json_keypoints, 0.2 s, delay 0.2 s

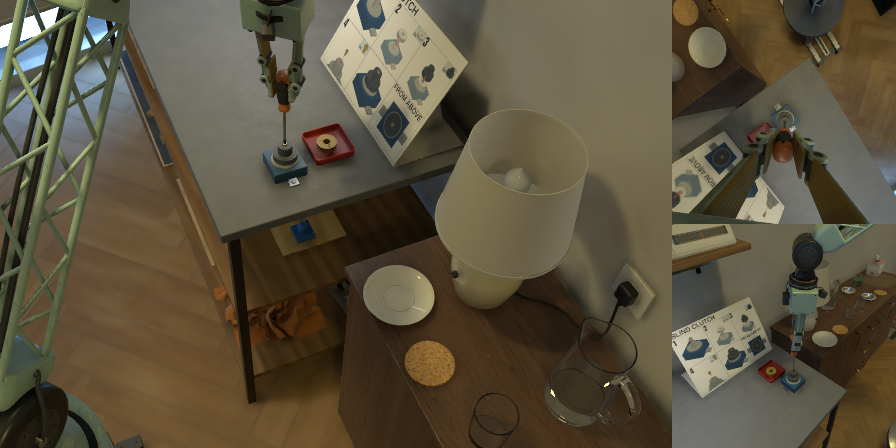R 645 562 249, 5 4 -100, -75 66 -1, 31. Camera 251 -539 1266, 27 56 -78, 92 -39 4
{"arm": {"points": [639.4, 556.7, 369.0, 664.6, 544.5, 249.5, 626.1, 578.6, 249.0]}}

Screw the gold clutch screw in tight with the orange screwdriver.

{"arm": {"points": [637.1, 557.8, 363.9, 650.8, 554.4, 244.4, 638.4, 570.1, 244.1]}}
